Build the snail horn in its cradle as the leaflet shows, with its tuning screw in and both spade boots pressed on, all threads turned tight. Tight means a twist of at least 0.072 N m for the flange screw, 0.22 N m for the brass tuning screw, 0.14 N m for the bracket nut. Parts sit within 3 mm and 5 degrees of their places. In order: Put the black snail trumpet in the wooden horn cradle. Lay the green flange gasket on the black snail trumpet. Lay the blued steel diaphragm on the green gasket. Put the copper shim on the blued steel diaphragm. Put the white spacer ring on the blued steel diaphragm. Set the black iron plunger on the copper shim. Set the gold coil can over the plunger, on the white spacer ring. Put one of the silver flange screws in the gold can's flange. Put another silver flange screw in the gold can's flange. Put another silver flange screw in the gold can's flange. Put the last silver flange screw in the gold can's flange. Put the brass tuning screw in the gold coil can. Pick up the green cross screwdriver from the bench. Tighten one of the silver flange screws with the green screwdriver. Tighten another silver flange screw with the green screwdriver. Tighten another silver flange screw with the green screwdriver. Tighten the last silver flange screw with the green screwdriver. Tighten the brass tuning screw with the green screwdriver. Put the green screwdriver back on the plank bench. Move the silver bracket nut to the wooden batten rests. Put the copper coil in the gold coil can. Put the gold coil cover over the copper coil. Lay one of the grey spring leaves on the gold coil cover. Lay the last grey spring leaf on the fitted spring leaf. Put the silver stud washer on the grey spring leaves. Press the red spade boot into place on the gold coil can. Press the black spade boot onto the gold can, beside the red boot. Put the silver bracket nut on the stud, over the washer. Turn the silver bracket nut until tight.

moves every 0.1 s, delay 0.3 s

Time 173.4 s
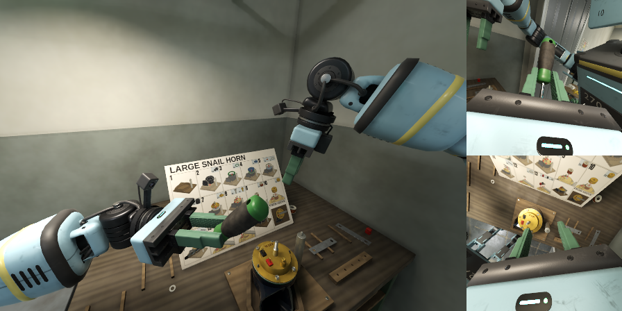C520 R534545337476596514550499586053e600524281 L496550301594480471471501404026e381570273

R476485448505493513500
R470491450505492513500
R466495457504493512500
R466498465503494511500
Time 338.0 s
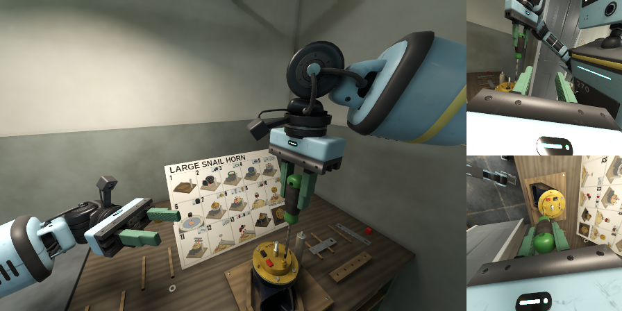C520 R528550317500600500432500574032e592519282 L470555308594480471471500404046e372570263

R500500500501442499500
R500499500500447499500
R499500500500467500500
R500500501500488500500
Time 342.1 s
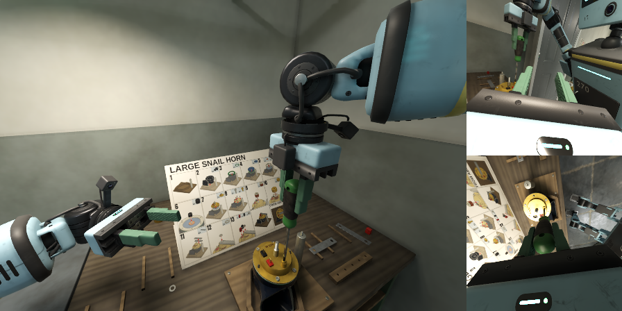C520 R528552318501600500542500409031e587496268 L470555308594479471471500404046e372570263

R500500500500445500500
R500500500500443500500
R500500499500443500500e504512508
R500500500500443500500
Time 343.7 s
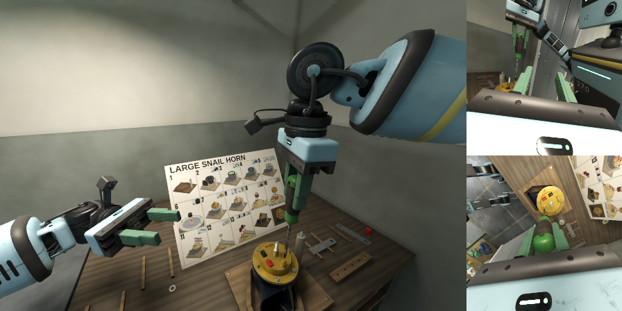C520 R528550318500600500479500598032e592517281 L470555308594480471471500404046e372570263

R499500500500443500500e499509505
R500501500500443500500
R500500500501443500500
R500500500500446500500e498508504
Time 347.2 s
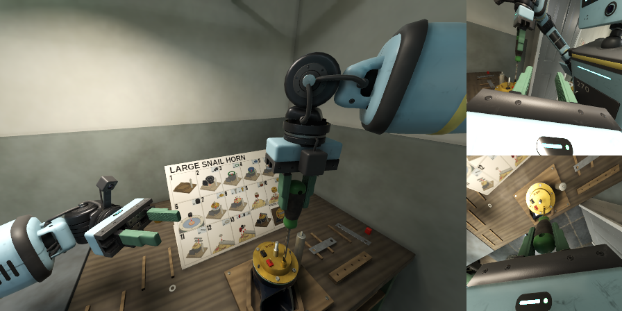C520 R528553318500600501600500502031e592505274 L470555308594479471471500404046e372571263

R500504500499556500500e492487492
R500501500499532500500e496495497
R500498500499507500500
R500495500499497500500e502505504
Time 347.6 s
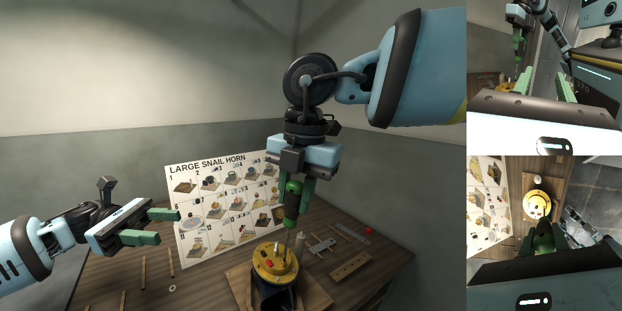C520 R528553318500600501564500423031e589499270 L470555308594480471471500404046e372570263

R500492500500494500500e503505504
R500494500500476500500
R500497500500455500500
R500500500500445500500
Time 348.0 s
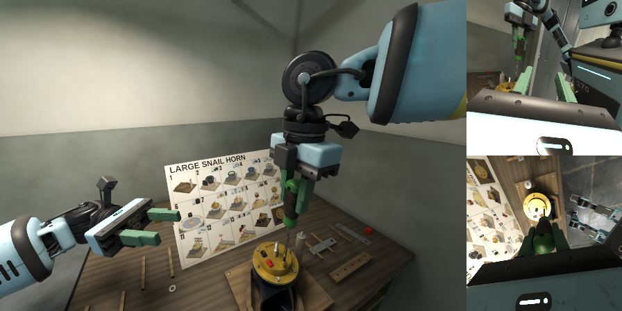C520 R528552317500600500543500410031e588498269 L470555308594479471471500404046e372570263

R500500500500443500500
R500500500500443500500e504512508
R500500500501443500500
R500500500501443500500
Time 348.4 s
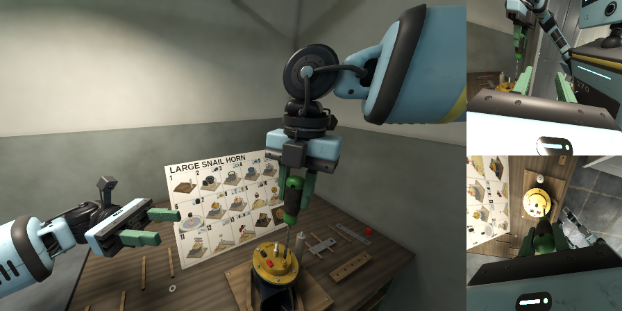C520 R528550317500600500584500446031e590503273 L470555308594480471471500404046e372570263

R500500500500443500500e502512507
R500500500500443500500
R500500500500442500500
R500500500500443500500e501511507
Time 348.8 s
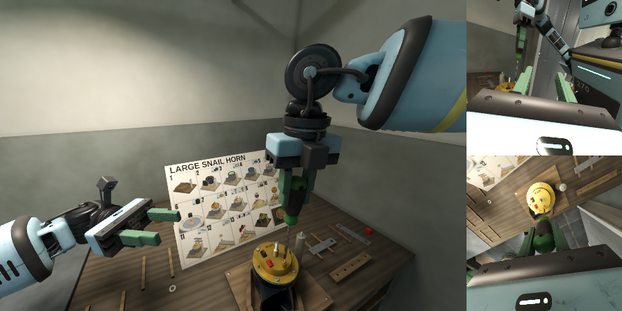C520 R528550318500600500596500529031e592509277 L470555309594480471471500404046e372571263

R500500500500443500500
R500500500500443500500
R500500500500443499500e500510505
R500500500501442500500
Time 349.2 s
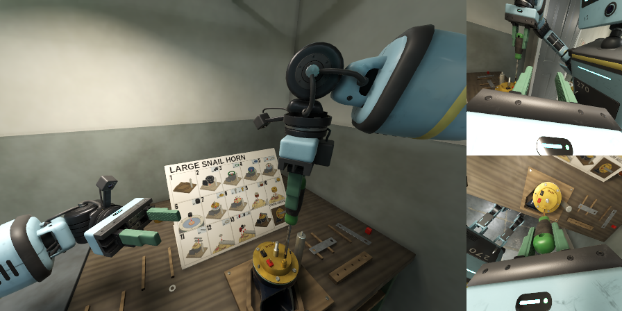C520 R528550317500600500542500591031e593514280 L470555308594480471471500404046e372570263

R500500500500443500500
R500500500500443500500
R500500500500443500500e498508505
R500500500500442499500
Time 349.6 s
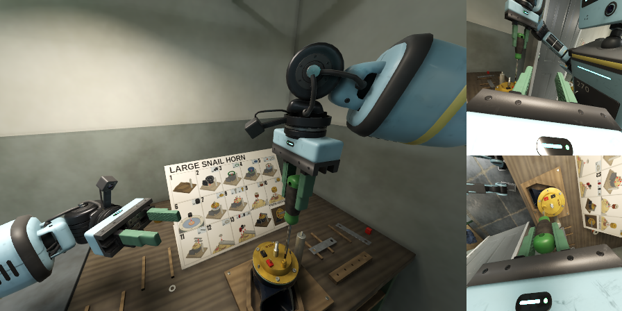C520 R528550317500600500459500591031e593519282 L470555308594479471471500404046e372570263

R500499500501443499500
R500500500500443500500e499509504
R500500500500447500500
R500500500500466500500
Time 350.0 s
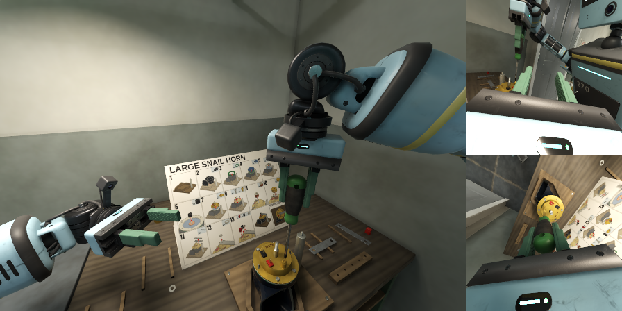C520 R528550318500600500404500528031e592523285 L470555308594480471471500404046e372570263

hold
R500500500500498500500
hold
hold
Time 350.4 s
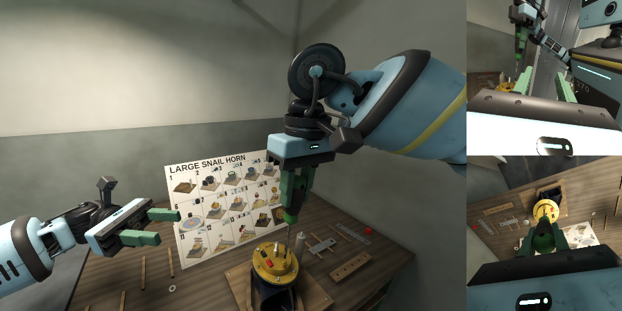C520 R528550318500600500409500459031e591527287 L470555308594480471471500404046e372570263

R499500500e501496498
R499502500e502495497
R500507500e504500498
R500510500500503500500e503503500
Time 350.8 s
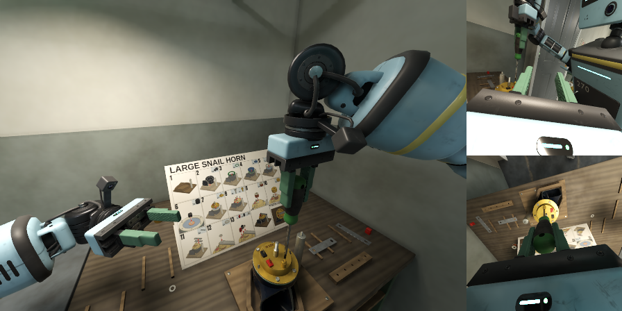C520 R528550318500600500410500457031e591527287 L470555308594480471471500404046e372571263

R500507500500517500500e503501499
R500504500500533500500e503496497
R500504500500547500500e503494496
R500504500499556500500e502493496
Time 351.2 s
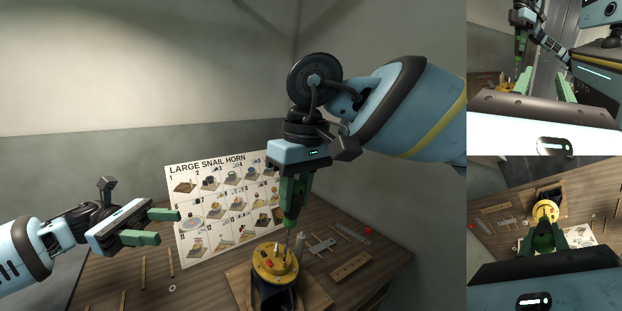C520 R528553318500600500408500462032e592526286 L470555308594480471471500404046e372571263

R500504500499560500500e501492496
R500504500499560500500e502491495
R500504500499561500500e502492495
R500504500499560500500e501491495
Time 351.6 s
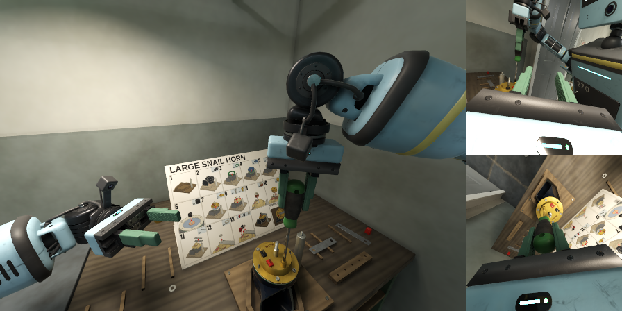C520 R528553317500600500405500532031e593523285 L470555308594479471471500404046e372571263

R500504500499560500500e501490494
R500504500499559500500e501490494
R500500500500490500500e500502501
hold
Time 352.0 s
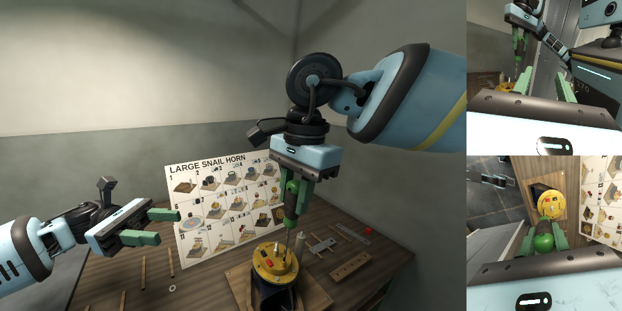C520 R528553318500600500465499594031e593519282 L470555308594479471471500404046e372571263

hold
hold
hold
hold
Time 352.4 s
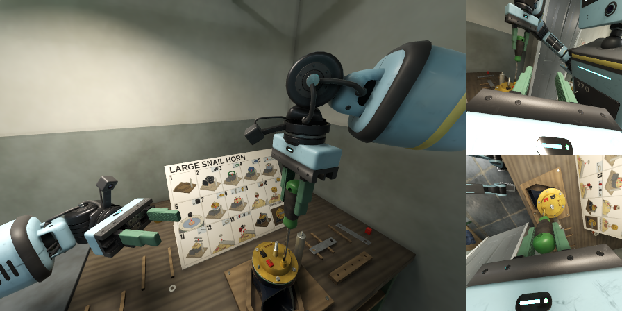C520 R528553317499600501466499594033e593518281 L470555308594479471471500404046e372570263

R501500500499506499500
R501500500499512499500
R501500500499514499500
R501500499500513499500
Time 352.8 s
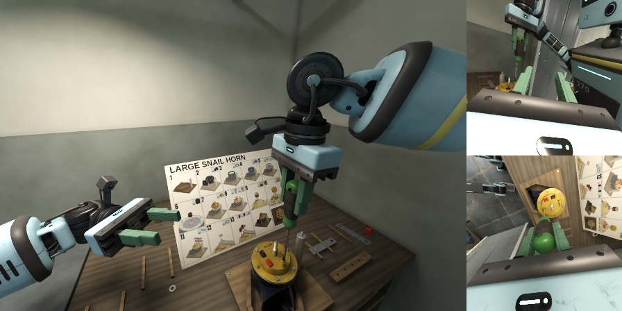C520 R528553317499600501468499595033e594518281 L470555308594479471471500404046e372570263

R501500499500508499500
hold
hold
R500500500499504499500
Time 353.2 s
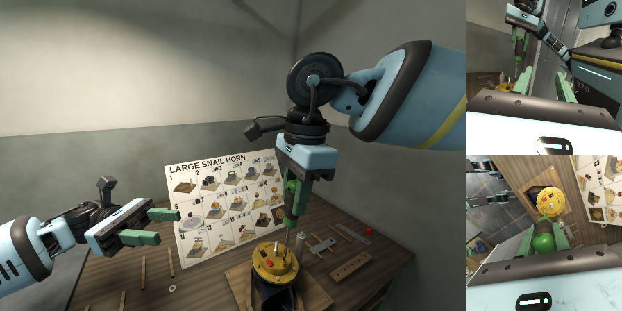C520 R528553317499600501487499599033e594517281 L470555308594479471471500404046e372570263

R500500500500507499500
R501500500500505499500
hold
hold
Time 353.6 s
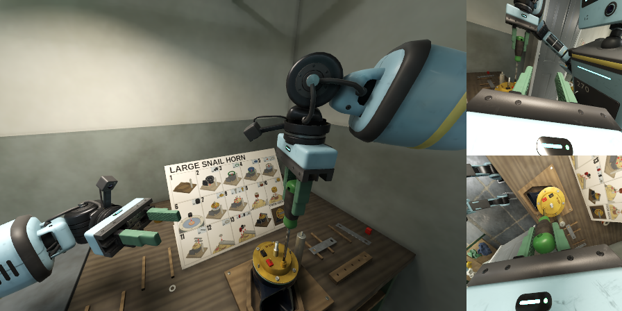C520 R528553317499600500491500600033e594517281 L470555308594479471471500404046e372570263

hold
R501500500500497499500
R501500500500492499500
R501500500500493499500
hold
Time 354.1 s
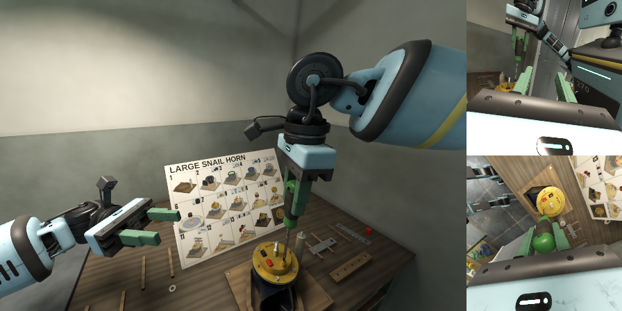C520 R528553317499600500491499600033e594517281 L470555308594479471471500404046e372570263

R500498500
R500496500
R500493500
R500492500
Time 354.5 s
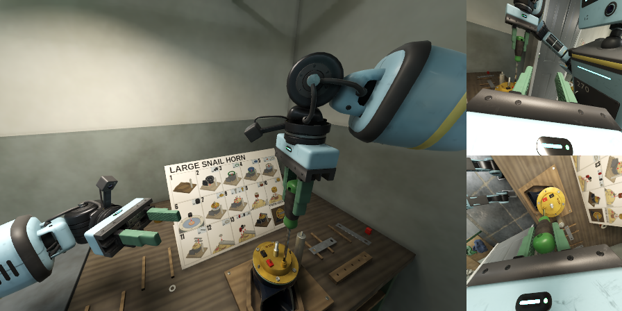C520 R528553317499600500484500599033e594518281 L470555308594479471471500404046e372570263

hold
hold
hold
R497490499500502504500 L506494498
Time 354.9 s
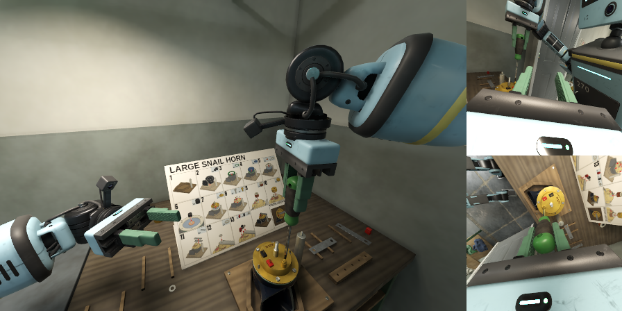C520 R528550317500600500484500599033e593516281 L470555308594479471471500404046e372570263

R493480496499506509500 L513488496
R481477487498511517500e509495493 L522490492
R468479478499514523500e515498491 L528495491500500499500
R460485473500516527500e521504491 L524500492
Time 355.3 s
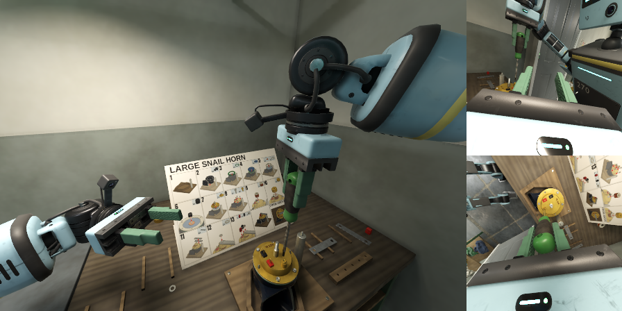C520 R527547317496600500486499599033e593516281 L472553308594479471471500404046e372570263

R457493472501517528500e523508492 L515503495
R460501474502516526500e522509492 L507503498500499500500
R466507478503514523500
R477510485503511518500
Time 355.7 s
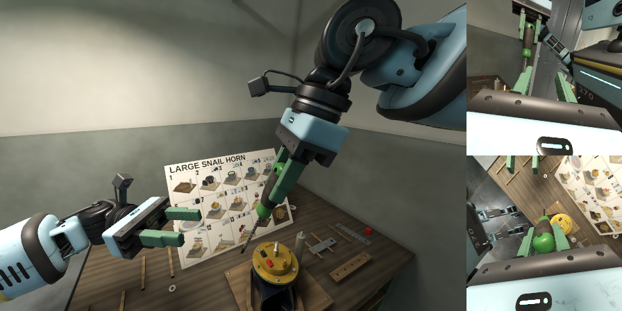C520 R513540308463593504508499600033e598515278 L482552305593479471471500404046e375571267

R487511492503507513500
R495508497
R499503499500501502500
hold
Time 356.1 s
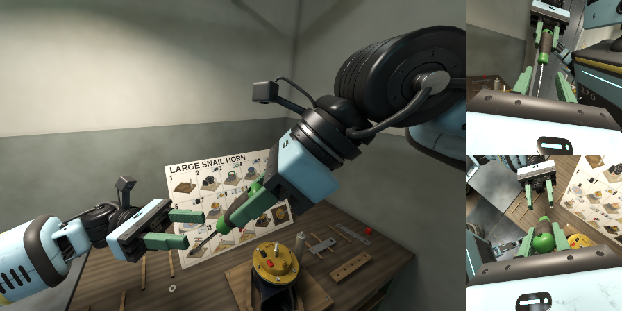C520 R501543300439577517527500596033e607519275 L483553305594479472472500404046e376572267

hold
L502496500499501500500
L506492499
L513492497
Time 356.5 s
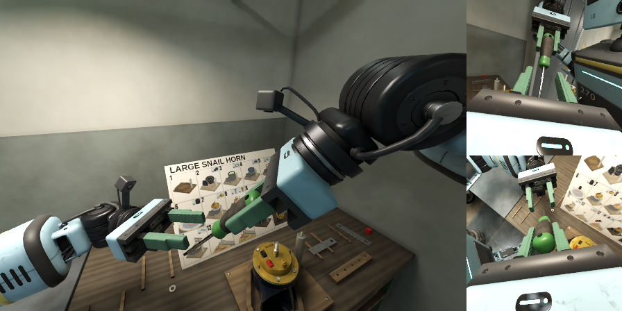C520 R500544299436575519529500596033e608521274 L483552305594479472471500404046e376571267

L518494495
L520495494
L520495494
L516496495
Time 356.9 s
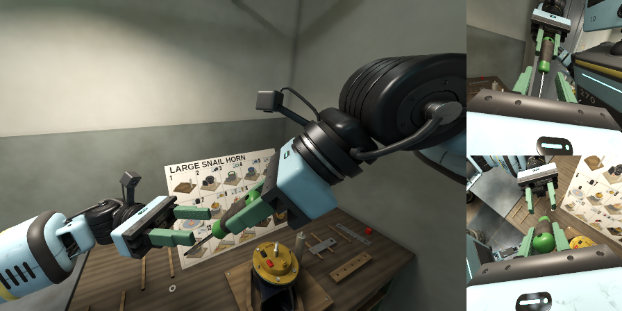C520 R500544300436575519529500596033e608521274 L487550304593478471470499404046e377571269

L510498496
L504499498
hold
hold
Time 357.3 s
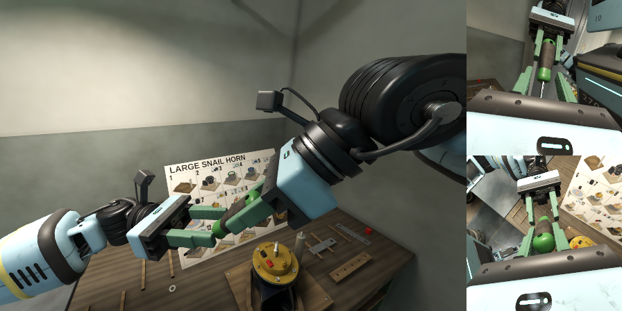C520 R500544300436575519529500596033e608521274 L495548301593479471470499404046e381571272

L500500500500500499460
L500500500500500499460
L500500500500500500460
L500500501500500500471
hold
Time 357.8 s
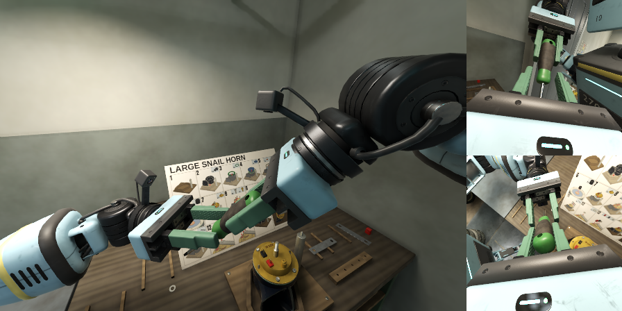C520 R500544300436575519529500596033e608521274 L495548301593478471471500404044e381572273

L500500500
hold
hold
R500500500500500500513
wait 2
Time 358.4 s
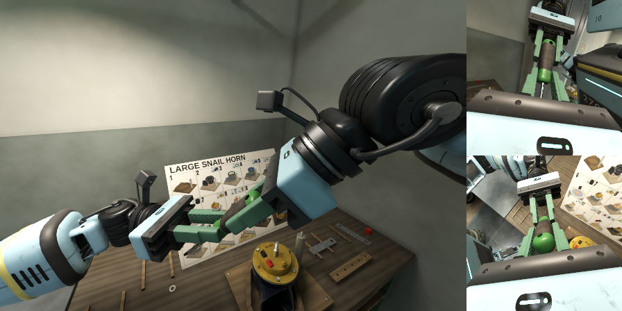C520 R500544300436575519529500596033e608521274 L495548301593478471470500404027e382572273

hold
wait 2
R506494498
R512486496
R518478494
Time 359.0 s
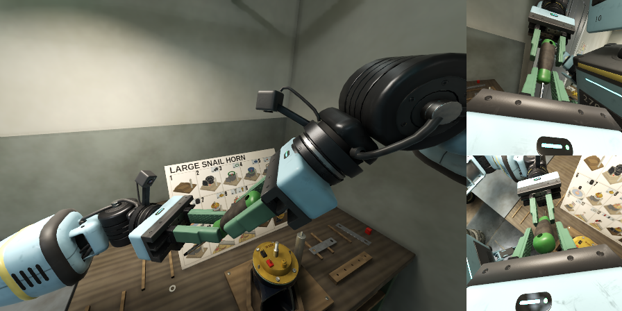C520 R500544300436575519529500596046e608521274 L495548301593478471470500404027e382572273

R523475494
R529481499499500497500
R534492507498500492500
R537510523496500486500e503500497
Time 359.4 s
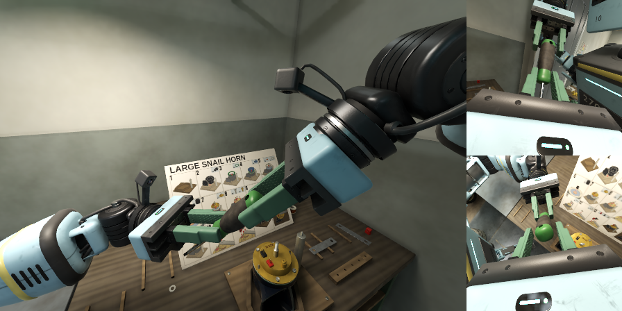C520 R506537298436575519529500596046e611520271 L495548301593478471470500404027e382572273

R536526538494500482500 Le498495500
R525537545494500480500
R512542548494500479500
R497546545494500479500
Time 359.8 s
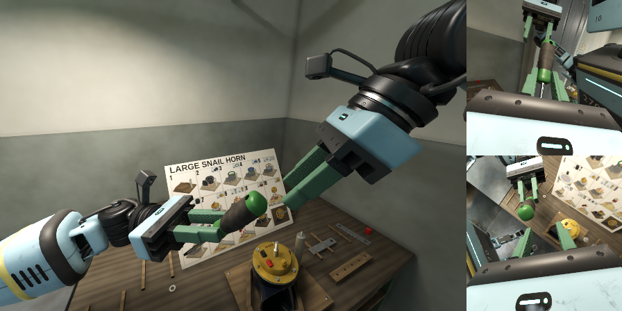C520 R521537304448584516529500596046e615520268 L495548301593478471470500404027e381572273

R488548540494500479500
R484548531495500481500e451503527
R485546522496500483500e456505521 L500500500
R491537512497500487500
